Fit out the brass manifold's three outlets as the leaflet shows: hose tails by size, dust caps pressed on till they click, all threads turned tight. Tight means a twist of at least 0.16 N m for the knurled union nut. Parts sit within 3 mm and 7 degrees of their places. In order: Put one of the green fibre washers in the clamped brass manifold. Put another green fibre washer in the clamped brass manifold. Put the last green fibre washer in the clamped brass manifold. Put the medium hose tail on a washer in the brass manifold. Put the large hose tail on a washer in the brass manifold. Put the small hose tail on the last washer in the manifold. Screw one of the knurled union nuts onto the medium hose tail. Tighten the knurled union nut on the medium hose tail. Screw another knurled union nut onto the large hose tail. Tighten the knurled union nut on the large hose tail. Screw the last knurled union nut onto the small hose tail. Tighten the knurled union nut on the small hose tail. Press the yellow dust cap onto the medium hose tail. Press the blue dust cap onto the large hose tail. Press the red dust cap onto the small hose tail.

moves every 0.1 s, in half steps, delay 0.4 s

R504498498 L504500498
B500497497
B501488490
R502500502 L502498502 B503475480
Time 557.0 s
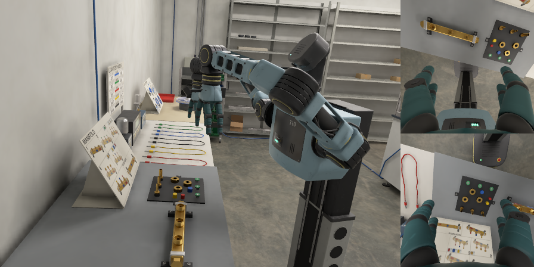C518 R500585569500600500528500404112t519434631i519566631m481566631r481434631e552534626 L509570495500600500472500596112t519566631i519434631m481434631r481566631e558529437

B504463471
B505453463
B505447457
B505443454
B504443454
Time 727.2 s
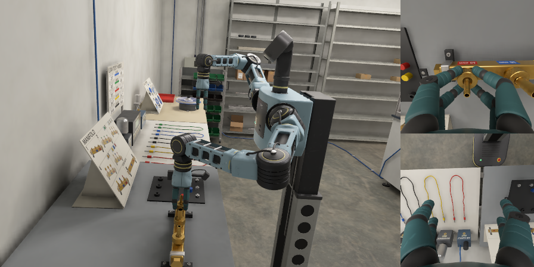C518 R505585643500600500501500400112t519434631i519566631m481566631r481434631e569534685 L490640489500600500494500400014t519515630i519485631m481487630r481514630e554583446

L502498500500636500500i500519492r500483493
L502498500500634500500m500517493
L502498500498634500500
L502498500500636502500i500517493
L502498500500636502500
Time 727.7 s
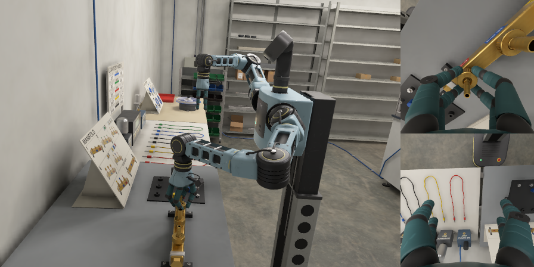C518 R505585643500600500501500400112t519434631i519566631m481566631r481434631e569534685 L490641489500600500419500441013t519514630i519485630m481487630r481513630e554583446

L502498500500636502500
L500498500500636502500
L500498500500636500500e498492498
L500498500500636500500
L500498500498636500500
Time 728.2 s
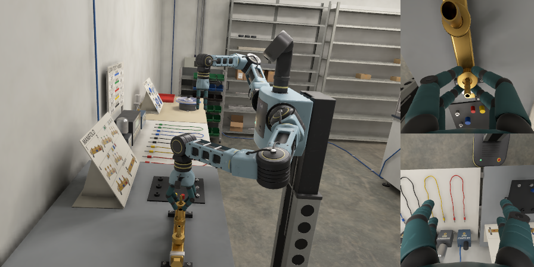C518 R505585643500600500501500400112t519434631i519566631m481566631r481434631e569534685 L491641489500600500406500533013t519514630i519485630m481488630r481513630e554583446

L500498500500612502500
L500498500500572502500i501518492
hold
Li501519491m501516492
Lt499490495i500517492m500516492
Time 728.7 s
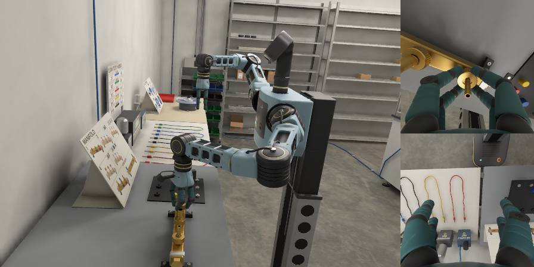C518 R505585643500600500501500400112t519434631i519566631m481566631r481434631e569534685 L491641489500600500473500596013t519514630i519485630m481487631r481513630e554581446

hold
Lt499490496i500516493r500484493
Lt499495498i500511495m500509495r500490495
Lt499503500i500501499m500498499r500501499
Lt499509501i500493501m500490501r500508501
Lt499509501i500493501m500489501r500509501
Lt499508501i500493501m500490501r500509501
Lt499503500i500496500r500505500
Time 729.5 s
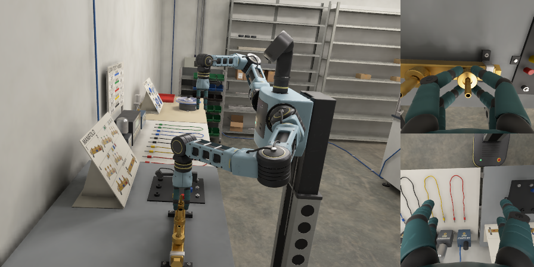C518 R505585643500600500501500400112t519434631i519566631m481566631r481434631e569534685 L491641489500600500495500600013t520514630i519485630m481488630r481514630e554581445

Lt499500500i500499500m500499500r500501500
L504498500t500499500
L504490500
L502478502500498500500i500501500
L502458502500484500500t500496499i500507498m500506498r500494498
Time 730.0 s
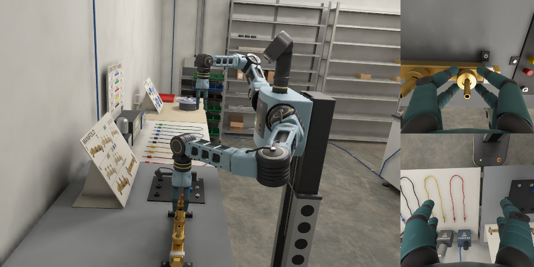C518 R505585643501600500501500400112t519434631i519566631m481566631r481434631e569534685 L490641489500600500495500600031t519524631i519477631m481476631r481524631e554581445

L501442508500468500500t500500501i500501500m500501500r500499500
L497428525500444500500t500496499i500506498m500506498r500494498
L491426545500424500500t500501501i500498501m500498501r500502501
L484448574500404498500t500501500m500498501
L479480597500392498500
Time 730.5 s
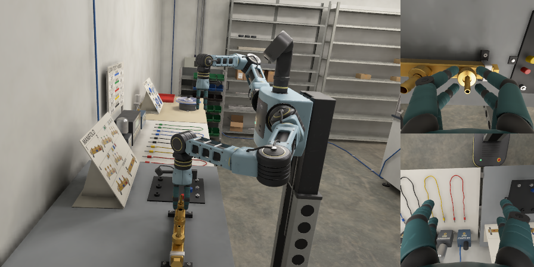C518 R505585643500600500501500400112t519434631i519566631m481566631r481434631e569534685 L490636489500600500491500600025t519521630i519480630m481479630r481520630e554580445

L476514609500386500500
L479538611500384500500i500499500
L480554607500382500500e435540564
L482560603502382500500
L481562597500380502500
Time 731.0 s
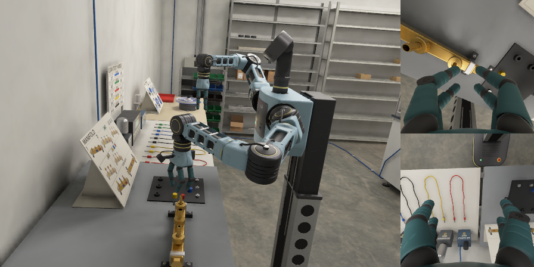C518 R505585643500600500501500400112t519434631i519566631m481566631r481434631e569534685 L487626501500600500436500577027t519522631i519479631m481478631r481521631e542583452

L482562591500382502500
L485556578500388502500
L487546564500398502500
L491532547502418502500
L496522531502436502500
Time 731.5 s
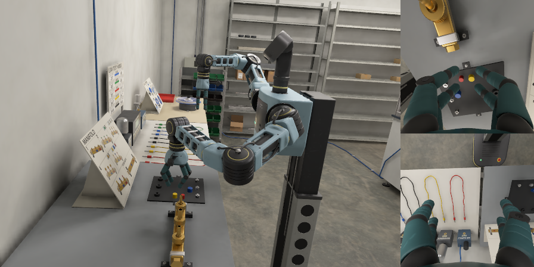C518 R505585643500600500501500400112t519434631i519566631m481566631r481434631e569534685 L483637523501600500400501504028t519522631i519478631m481478631r481522631e530592466

L498512516502462502500
hold
hold
hold
L504498500500500500500
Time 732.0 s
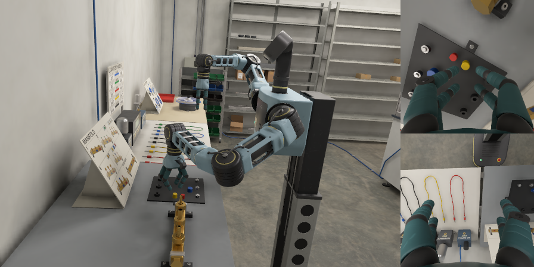C518 R505585644500600500501500400112t519434631i519566631m481566631r481434631e569534685 L480645534500600500417500444028t519522631i519478631m481478631r481522631e527598474

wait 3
L502508498
L502518498
L502528498
L502532498
L502532498
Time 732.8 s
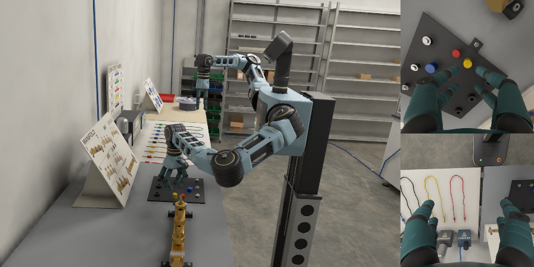C518 R505585644500600500501500400112t519434631i519566631m481566631r481434631e569534685 L480646535500600500420500440028t519522631i519478631m481478631r481522631e527598474

L502528498t500495500i500505500m500505500r500495500
L502520498
L502512500t500495500i500505500m500505500r500495500
Lt500495500i500505500m500505500r500495500
Lt500495500i500505500m500505500r500495500
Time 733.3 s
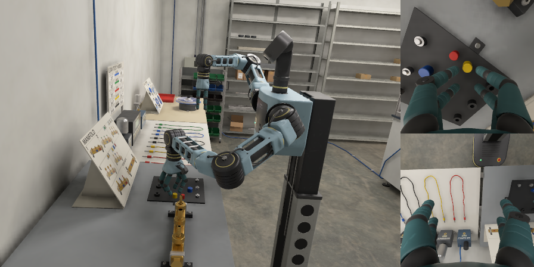C518 R505585644500600500501500400112t519434631i519566631m481566631r481434631e569534685 L480652535500600500420500440026t519521631i519479631m481479631r481521631e527600475

Lt500501500i500501500m500505500r500495500
Lt500501500m500505500r500495500
Li500500499m500505500r500495500
Lm500505500r500495500
Lm500505500r500495500
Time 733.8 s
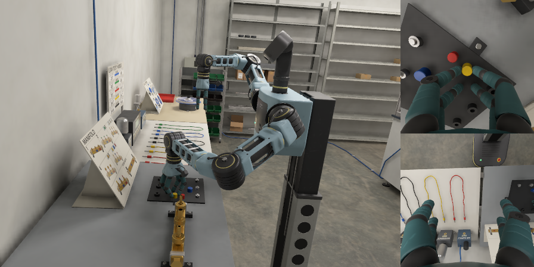C518 R505585644500600500501500400112t519434631i519566631m481566631r481434631e569534685 L480654535500600500420500440016t519516631i519484632m481487631r481513631e528601475

Lm500505500r500495500
Lt500492497i500511496m500510495r500490495
Lt500484493i500523490m500520488r500480488
Lt500479489i500530483m500528480r500472480
Lt500481490r500473481
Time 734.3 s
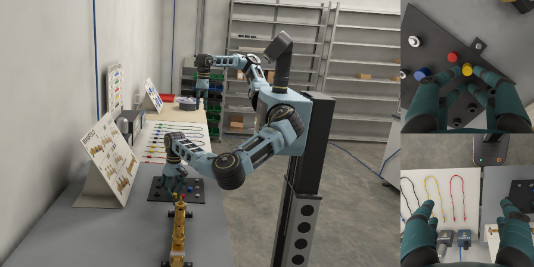C518 R505585644500600500501500400112t519434631i519566631m481566631r481434631e569534685 L480654535500600500420500440017t519517631i519483631m481493631r481507631e528601475

L502498496i500530484m500527482
Lt500482492i500530483m500526482
hold
hold
L502490500
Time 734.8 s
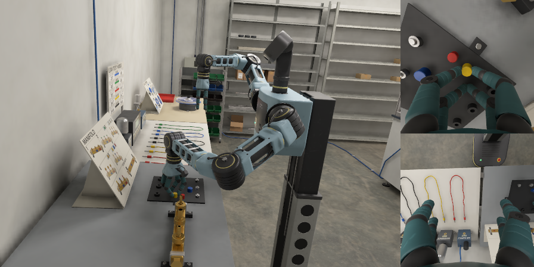C518 R505585644500600500501500400112t519434631i519566631m481566631r481434631e569534685 L480654535500600500420500440011t519513629i519485630m481495630r481505630e528601475

L502476498500502500500
L503454492500510500500
L506436483500522500500
L512422460500538500500
L517412440500552500500
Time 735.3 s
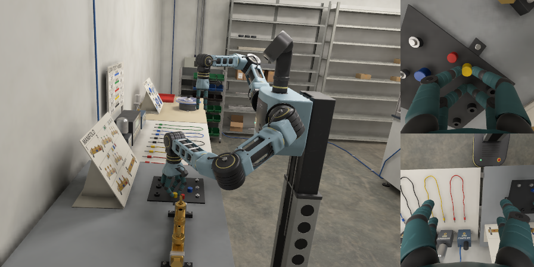C518 R505585644500600500501500400112t519434631i519566631m481566631r481434631e569534685 L480652534500600500420500440011t519513630i519486630m481495630r481505630e528600474

L522414413500566500500
L524422395500574500500
L529434382498580500500
L530444374498582498500
L531454370498582498500
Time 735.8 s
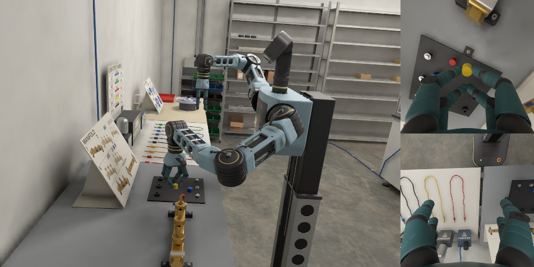C518 R505585644501600500501500400112t519434631i519566631m481566631r481434631e569534685 L482637526499600500407500464011t519513630i519486630m481495630r481505630e530593467

L531462368500582498500
L531468366500582498500
L533474365498582500500
L533478365498580500500
L533482365498580500500
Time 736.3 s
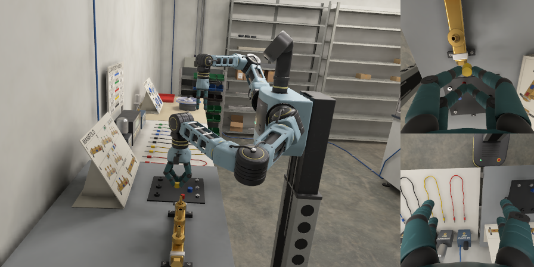C518 R505585643501600500501500400112t519434631i519566631m481566631r481434631e569534685 L487626501499600500402499520011t519513630i519486630m481495630r481505630e544583450

L533486365498580500500
L533490365498582500500
L531494370498582500500
L530496378498582500500
L526500394498576500500i500531482
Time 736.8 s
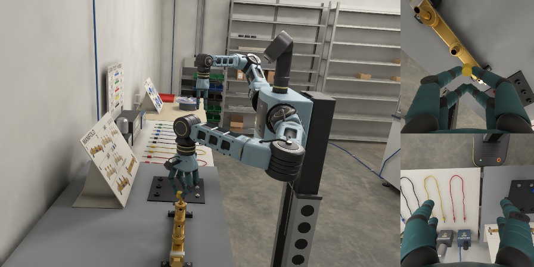C518 R505585643500600500501500400112t519434631i519566631m481566631r481434631e569534685 L494622473500600501429499570011t519513630i519486630m481495630r481505630e563573441

L522502411498570500500
L517504436498558500500
L511504456498544500500
L507502477498526500500
hold
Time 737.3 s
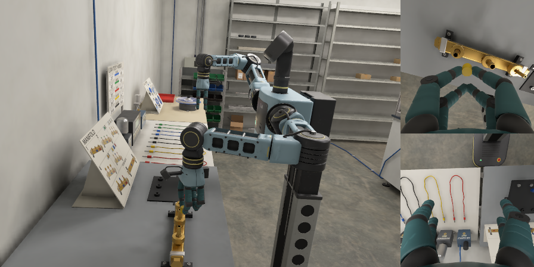C518 R505585643500600500501500400112t519434631i519566631m481566631r481434631e569534685 L499621449500600501477499597011t519513630i519486630m481495630r481505630e575566440

hold
L502500502
hold
Lt500483493
hold
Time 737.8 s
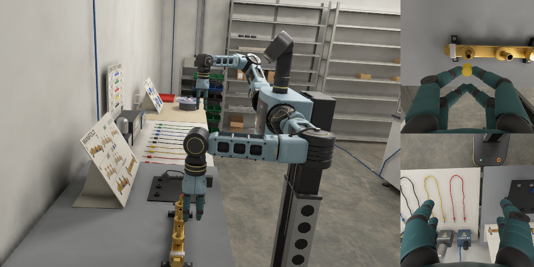C518 R505585643500600500501500400112t519434631i519566631m481566631r481434631e569534685 L501622443500600500497500600011t519513630i519486630m481495630r481505630e577565440

hold
L502498504
hold
hold
hold
L496504500
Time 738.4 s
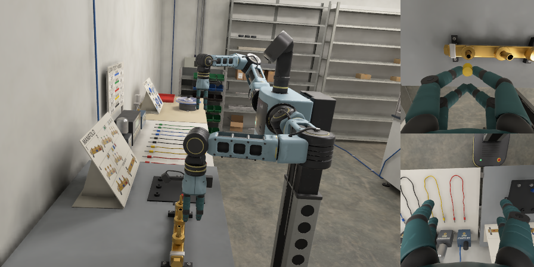C518 R505585643500600500501500400112t519434631i519566631m481566631r481434631e569534685 L501622443500600500496500600011t519514630i519486630m481495630r481505630e577565440

L488510501
L482516502500502500500
L482520502
L486522502
L490522501
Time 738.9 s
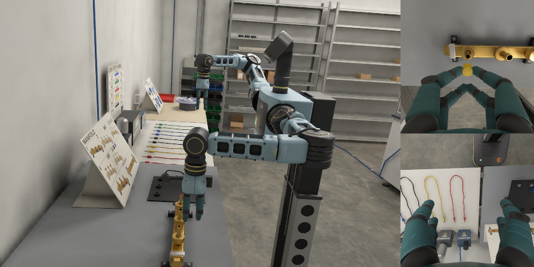C518 R505585643500600500501500400112t519434631i519566631m481566631r481434631e569534685 L500623444500600500496500600011t519514630i519487630m481495630r481505630e576566440

L496518500
L498516500
L500514500
L502514502
L502516502
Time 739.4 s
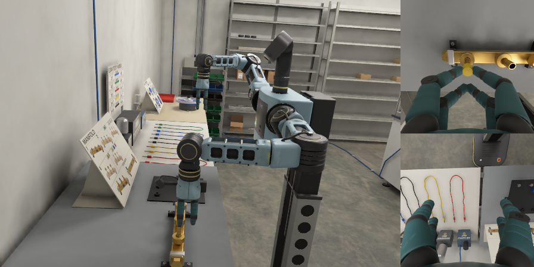C518 R505585643500600500501500400112t519434631i519566631m481566631r481434631e569534685 L497627444500600500497500600011t519514630i519487630m481495630r481505630e573568440

L502516502
L502516500
L502516500
L502514502
L502514502
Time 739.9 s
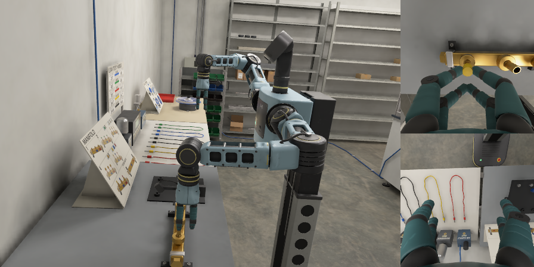C518 R505585643500600500501500400112t519434631i519566631m481566631r481434631e569534685 L496631444500600500497500600011t519514630i519487630m481495630r481505630e573569440

L502514500
hold
L502506500
L502498500
L502492500
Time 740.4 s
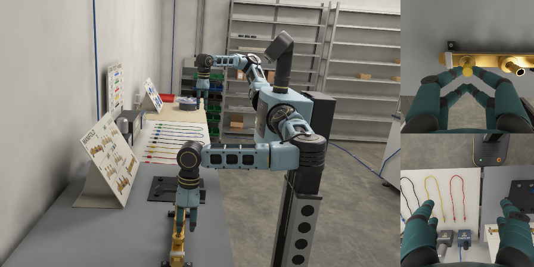C518 R505585644500600500501500400112t519434631i519566631m481566631r481434631e569534685 L496632444499600500497500600011t519514630i519487630m481495630r481505630e573569440

L502488500
hold
L502490502
Lt500481491
hold
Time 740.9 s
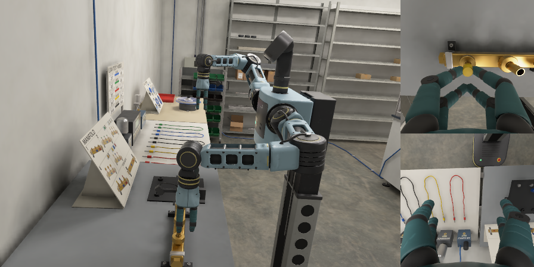C518 R505585643501600500501500400112t519434631i519566631m481566631r481434631e569534685 L496632444500600500497500600011t519515630i519487630m481495630r481505630e573569440

hold
Lt500490496i500516493m500514492r500486492
Lt499500500i500500499m500501500r500501500
Lt500502500i500498500m500498500r500502500
Lt500504500i500496500m500496500r500503500
Lt500506500i500494500m500488500r500511500
Lt500506500i500493500m500488500r500512500
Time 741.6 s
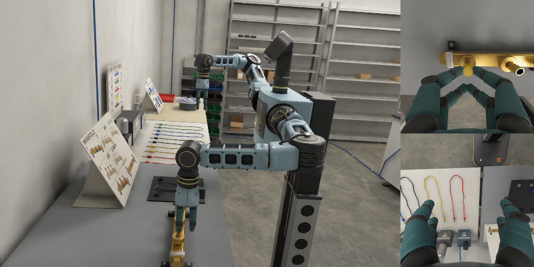C518 R505585643500600500501500400112t519434631i519566631m481566631r481434631e569534685 L496631444500600500497500600014t519516631i519486630m481494630r481506630e573569440

Lt500501500i500497500
Lm500495500
L502492502
L504482502r500501500
L504470514500496500500t500503500i500498500m500496500r500504500
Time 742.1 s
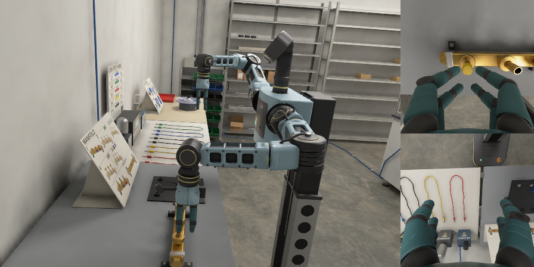C518 R505585643500600500501500400112t519434631i519566631m481566631r481434631e569534685 L496631444500600500497500600028t519523631i519479630m481482630r481518631e573569440

L502466538500488500500
L502468570500476500500t500502500
L502474602500464500500
L503482627502454500500
L502490641502448500500
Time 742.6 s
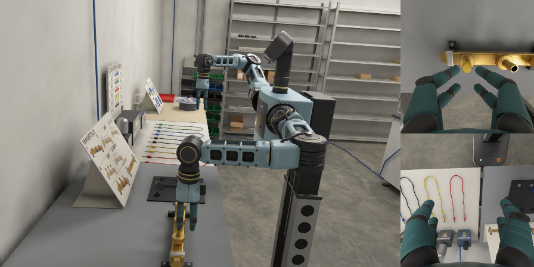C518 R505585643500600500501500400112t519434631i519566631m481566631r481434631e569534685 L497627446500600500495500600029t519523631i519478630m481478631r481522631e573568440

L505496646502442500500
L503500651502440500500e437534513
L505506650502438500500
L503508651502438500500
L505514650502438500500
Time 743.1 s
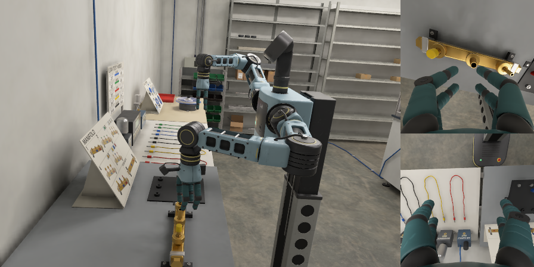C518 R505585643500600500501500400112t519434631i519566631m481566631r481434631e569534685 L496624470500600500465500594030t519524631i519477631m481477631r481523631e567572441

L503518649502438500500
L505522646502438500500
L505526646502438500500
L505532646502438500500
L505540644500438500500
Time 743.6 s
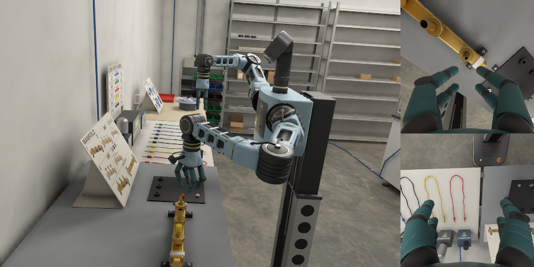C518 R505585643500600500501500400112t519434631i519566631m481566631r481434631e569534685 L497626501500600500428500569030t519524631i519477631m481477631r481523631e550581447

L504546638500438500500
L503554629500438502500
L503558612502440502500
L504558590502444502500
L503550564502452502500
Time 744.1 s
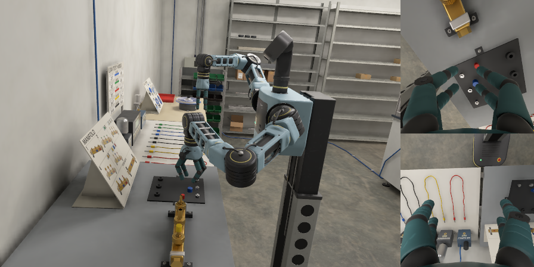C518 R505585644500600500501500400112t519434631i519566631m481566631r481434631e569534685 L497633531500600499405501532030t519524631i519477631m481477631r481523631e531592464

L503540540502462502500
L503526522502474502500
L501514510
hold
L502502498500498500500
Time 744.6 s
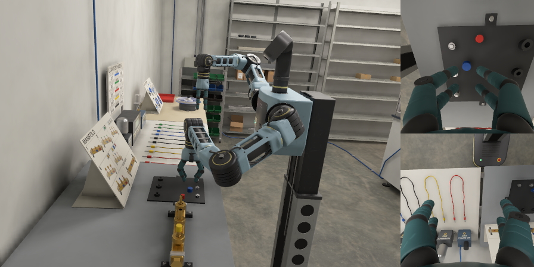C518 R505585644500600500501500400112t519434631i519566631m481566631r481434631e569534685 L497644549500600499400500495030t519524631i519477631m481477631r481523631e525601479

hold
hold
L502508498
L502516496
L502528496
L502532496
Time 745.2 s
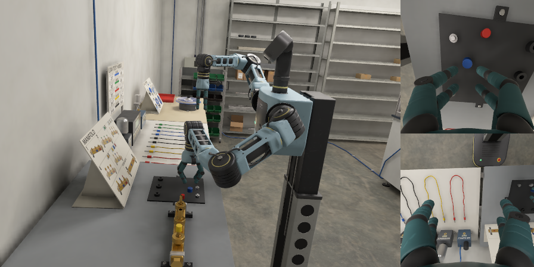C518 R505585644500600500501500400112t519434631i519566631m481566631r481434631e569534685 L497646551500600500401500489030t519524631i519477631m481477631r481523631e525602480

L502532498
L502528498t500495500i500504500m500504500r500496500
L502520498
L502512498t500495500r500496500
Lt500495500i500504500m500504500r500496500
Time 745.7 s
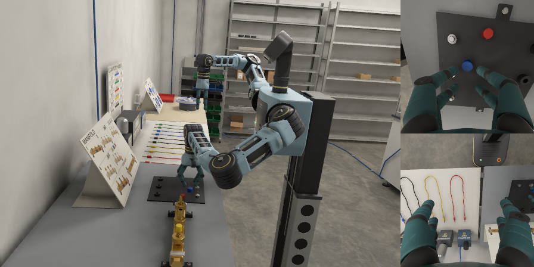C518 R505585644500600500501500400112t519434631i519566631m481566631r481434631e569534685 L497650550500600500401500489030t519524631i519477631m481477631r481523631e526603480

Lt500495500r500496500
Lt500495500i500504500m500504500r500496500
Lt500501500i500499501m500504501r500496501
Li500499500r500496500
Lm500504500r500496500
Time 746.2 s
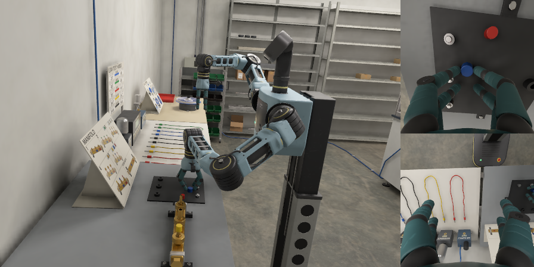C518 R505585644500600500501500400112t519434631i519566631m481566631r481434631e569534685 L497654550500600500401500489019t519517631i519481631m481481631r481518631e527604480

Lm500505500r500495500
Lm500505500r500495500
Lm500505500r500495500
Lm500505500r500495500
Lm500505500r500495500
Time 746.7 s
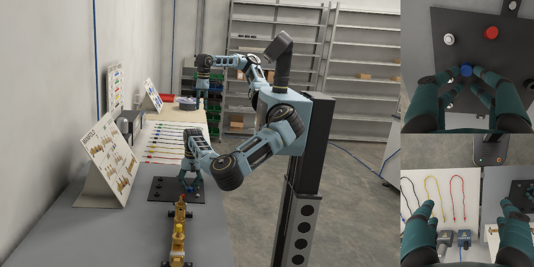C518 R505585644500600500501500400112t519434631i519566631m481566631r481434631e569534685 L497654550500600500401500489021t519517631i519480631m481487631r481513631e527604480

Lt500495498i500507498m500506497r500494497
L504500496t500486494i500520492m500518490r500483490
Lt500499500i500502500m500503499r500497499
Lt500493498i500513496m500514494r500486494
Lt500485494i500524489m500525486r500476486
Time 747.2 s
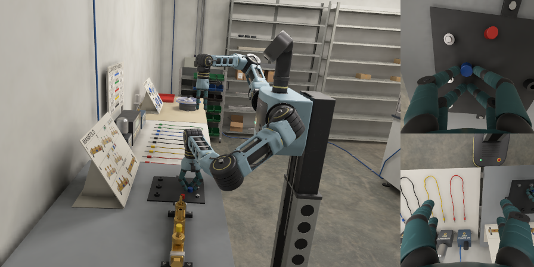C518 R505585644500600500501500400112t519434631i519566631m481566631r481434631e569534685 L497654550500600500401500489021t519517631i519480631m481493632r481507631e527604480

Lt500480490i500530484m500530480r500470480
hold
Lt500481491m500530480
L502494498
L502484498
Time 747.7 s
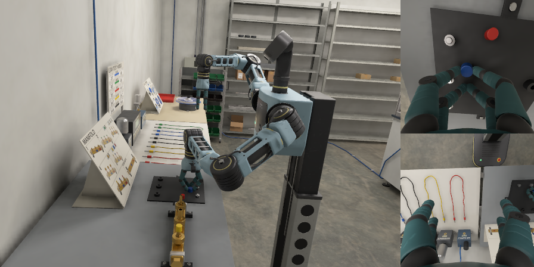C518 R505585644500600500501500400112t519434631i519566631m481566631r481434631e569534685 L497654550500600500401500489015t519514630i519483630m481495631r481505631e527604480

L501470488500504500500
L503458470500512500500
L504450445500526500500
L505444421500538500500
L505440401500550500500
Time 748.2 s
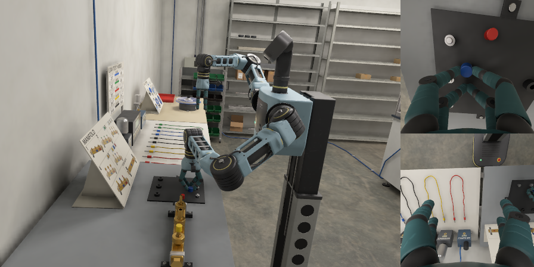C518 R505585644500600500501500400112t519434631i519566631m481566631r481434631e569534685 L497653550500600500401500489014t519514630i519483630m481495631r481505631e527604479

L505440387500560500500
L504442379500566500500
L504444375500568500500
L506446375498570498500
L505448373498570498500
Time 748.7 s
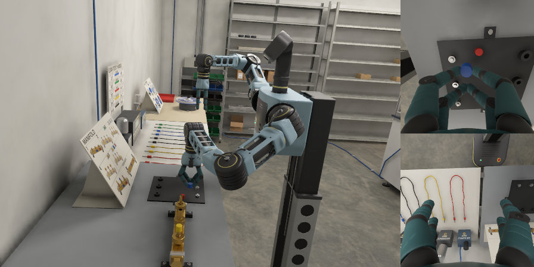C518 R505585644501600500501500400112t519434631i519566631m481566631r481434631e569534685 L497642536499600500401499511014t519514630i519483630m481495631r481505631e532596466

L505450373498570498500
L505454373500570500500
L505458373500570500500
L507460370498570500500
L505466371498568500500
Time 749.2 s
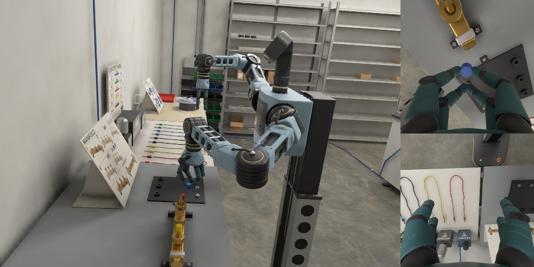C518 R505585643501600500501500400112t519434631i519566631m481566631r481434631e569534685 L498631511500600500417500556014t519514630i519483630m481495631r481505631e547584449

L506472375498568500500
L505482387498566500500
L505490403498564500500
L503498425498554500500
L504504447498544500500
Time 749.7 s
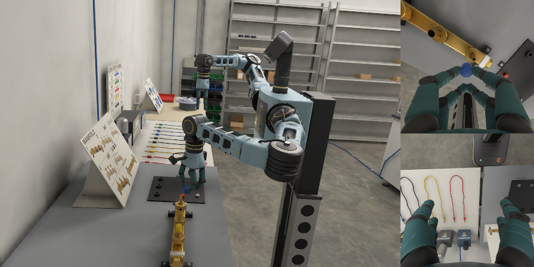C518 R505585643500600500501500400112t519434631i519566631m481566631r481434631e569534685 L499623485500600501454499589014t519514630i519483630m481495631r481505631e564573441

L503506470498530500500
hold
hold
L502500500t500482492i500530483
hold
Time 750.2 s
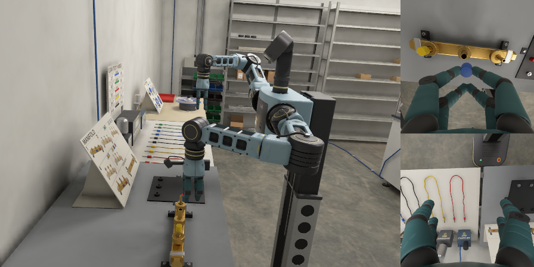C518 R505585643500600500501500400112t519434631i519566631m481566631r481434631e569534685 L499622467500600500492500600014t519514630i519483630m481495631r481505631e571569440

hold
hold
hold
L502498502
L502498504
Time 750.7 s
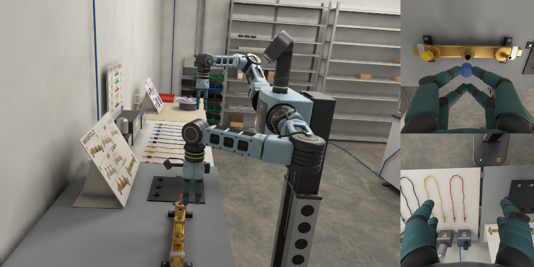C518 R505585643500600500501500400112t519434631i519566631m481566631r481434631e569534685 L499622466500600500497500600014t519514630i519483630m481495631r481505631e572569440

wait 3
L498504500
L492510499
L486518500
L484520500
L486522502
L490520501
